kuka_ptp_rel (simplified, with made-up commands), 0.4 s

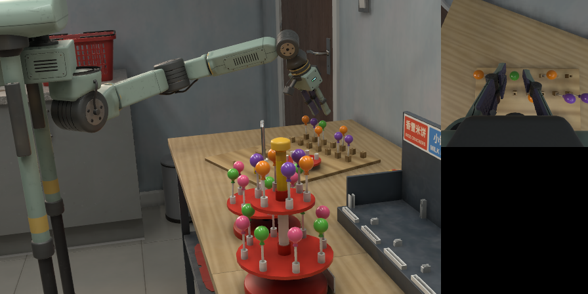R joints -48 94 78 69 110 80 139, 947 193 131, 47 17 -87, 35 -94 1, 32. Torso joints 618. Base. Camera 358 -1520 544, 14 95 -28, 98 -17 -6

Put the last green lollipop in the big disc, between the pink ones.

PTP_REL {A1 -0.03, A2 -0.19, A3 0.17, A4 -0.08, A5 0.08, A6 -0.26, A7 0.06}
